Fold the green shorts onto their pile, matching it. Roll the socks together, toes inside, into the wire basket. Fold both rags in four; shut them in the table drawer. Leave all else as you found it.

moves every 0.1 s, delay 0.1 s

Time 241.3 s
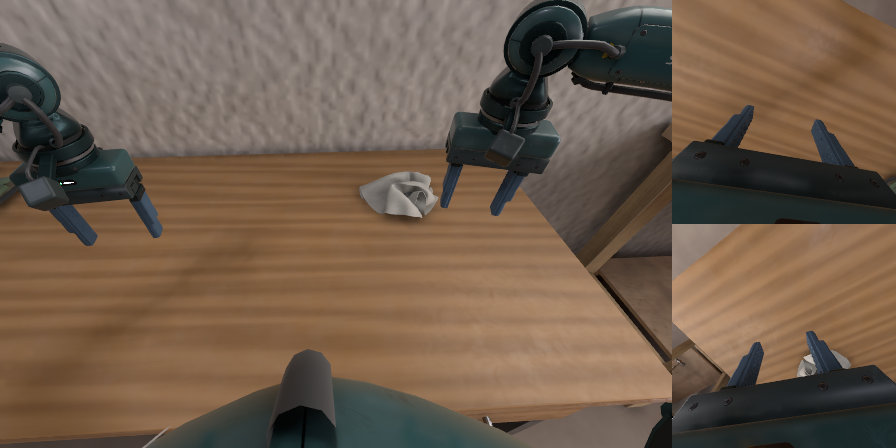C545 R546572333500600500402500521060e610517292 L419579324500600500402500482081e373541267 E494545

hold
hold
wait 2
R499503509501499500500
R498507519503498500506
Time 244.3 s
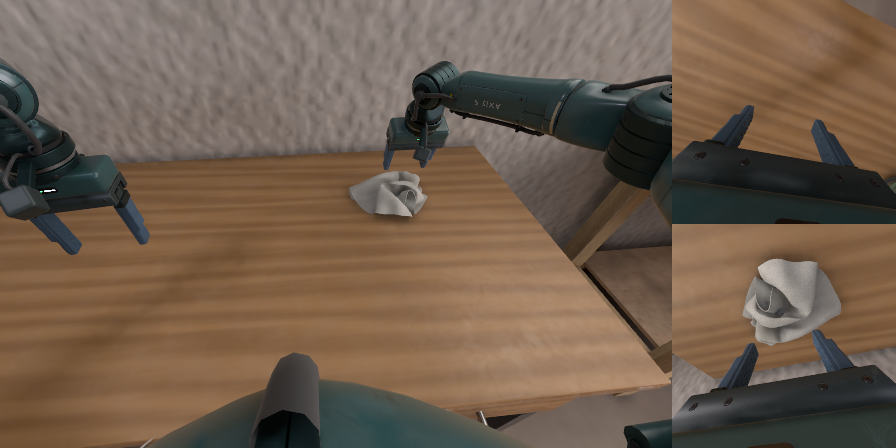C545 R539597397497594533401500489074e580533315 L417579322500600500402500479081e372541264 E493545

R534509504497500500500
R532513503497500500481
R528519503
R521525503499500500490
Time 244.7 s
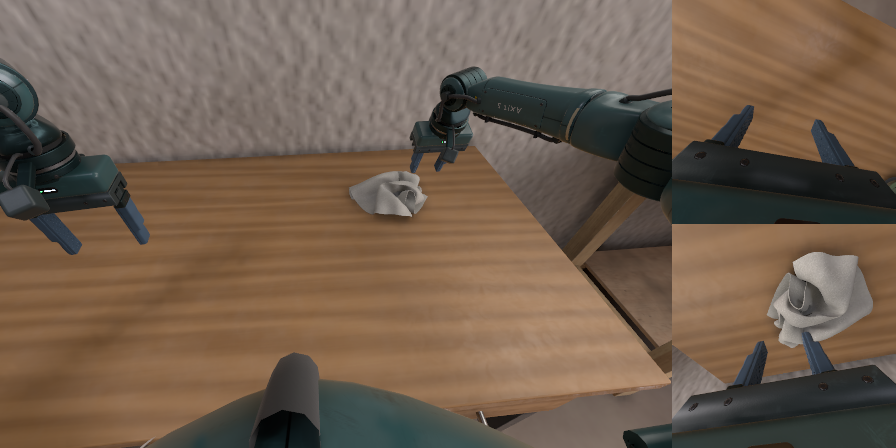C545 R553601399497596529401500489046e584536314 L417579322500600500402500479081e372541264 E493545

R514524502500500500500
R508518501
R504510500
hold
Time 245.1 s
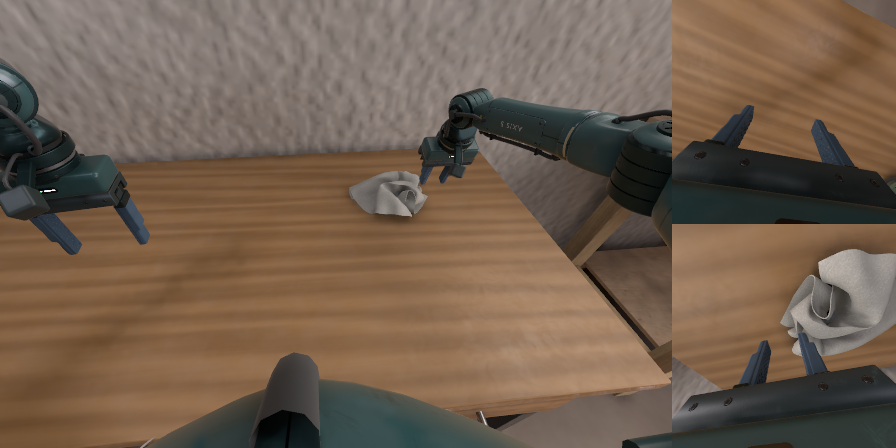C545 R558610399497596529401500489040e585541313 L417579322500600500402500479081e372541264 E493545

hold
hold
R498497497499502500500
R495494493498504501500
R492491488497507501500
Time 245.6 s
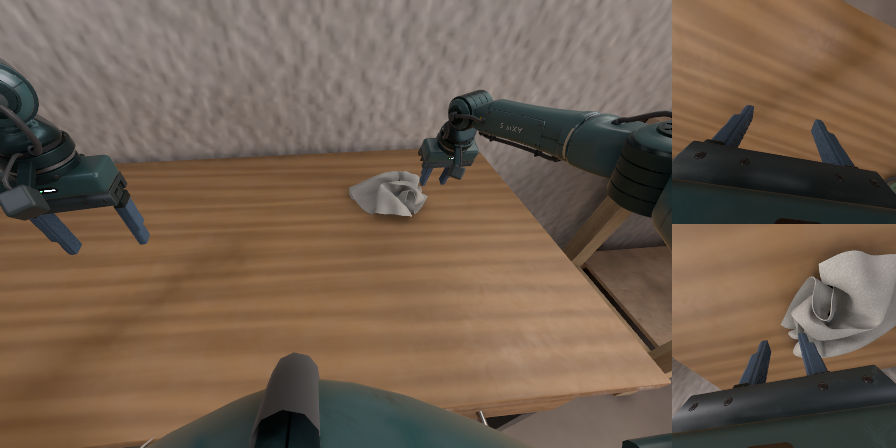C545 R558610398497596528400499491040e585541313 L417579322500600500402500479081e372541264 E493545

R490491485496509501503
R487492483496510502500
R486493483495511502500e503490499
R485496483495511502500e499492500
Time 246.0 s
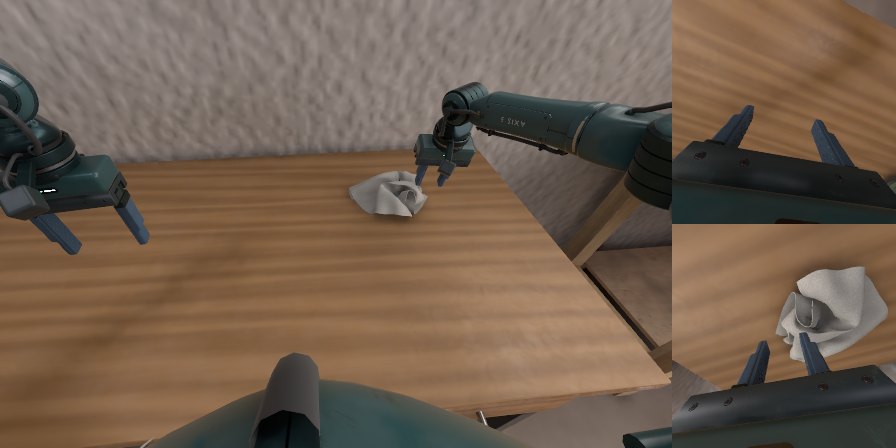C545 R553606392498597524400497504043e587538313 L417579322500600500402500479081e372541264 E493545

R483500484495511502500e497495501
R483504485496509502500
R483506486496508501500
R483509487496508501500
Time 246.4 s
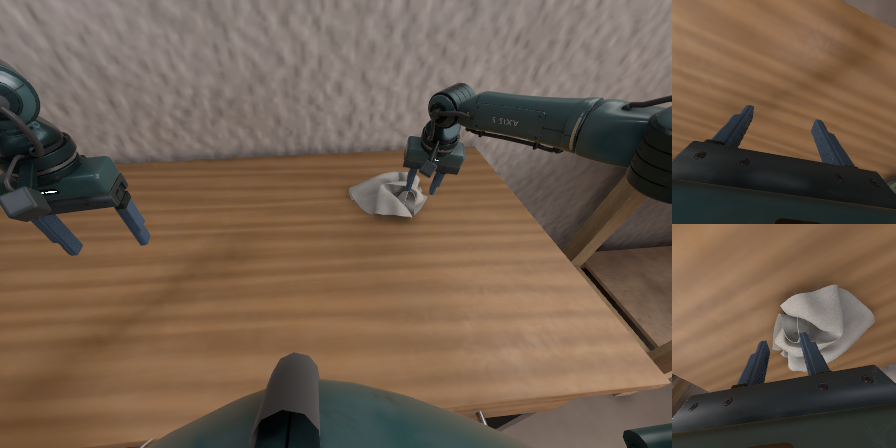C545 R547607385499598518402495519043e586536313 L417580322500600500402500479081e372541264 E493545

R484512489496508501500
R489516492497507501500
R494519495497506501500
R497522498
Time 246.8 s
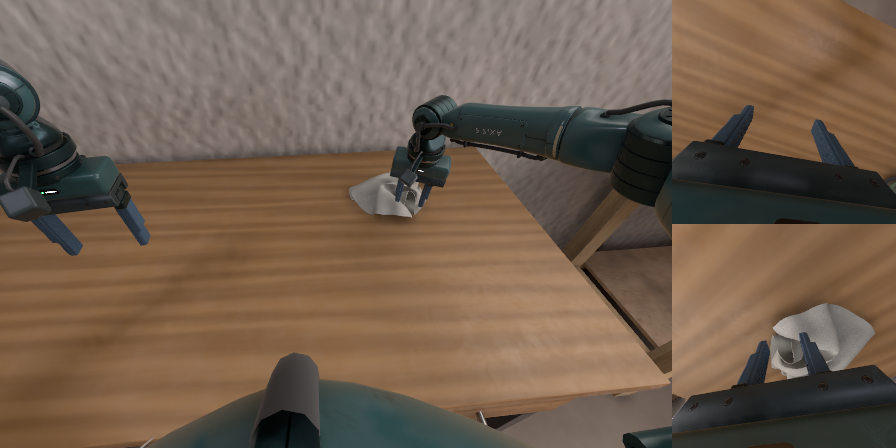C545 R541612381499599513405495530043e584538314 L417580322500600500402500479081e372541264 E493545

R499522500
R500518500
R501512500
R500506500
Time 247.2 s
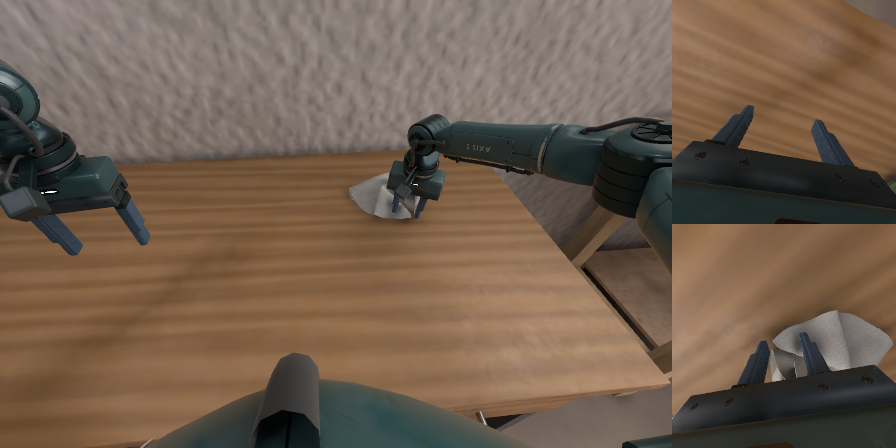C545 R541620381499599512405495532043e581542315 L417580322500600500402500479081e372541264 E493545

R500503500
hold
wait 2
R500501500
R500502500
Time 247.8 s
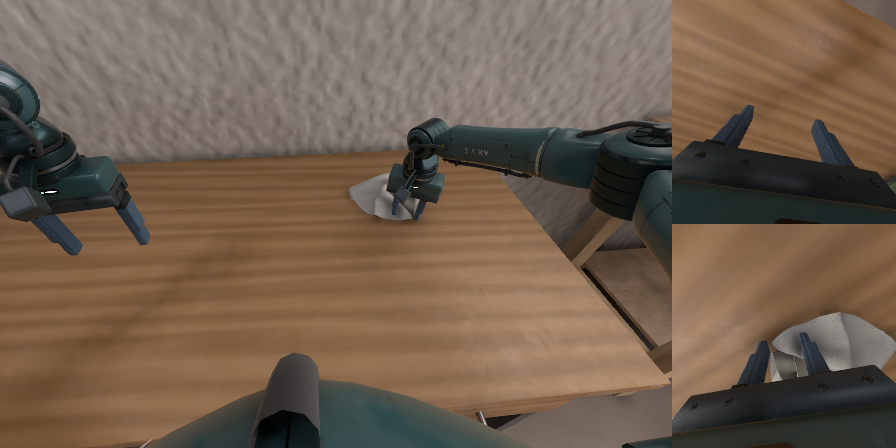C545 R541622381499599512405495532043e581543315 L417580322500600500402500479081e372541264 E493545

R500503500
R500503501500500500489
hold
R500501500
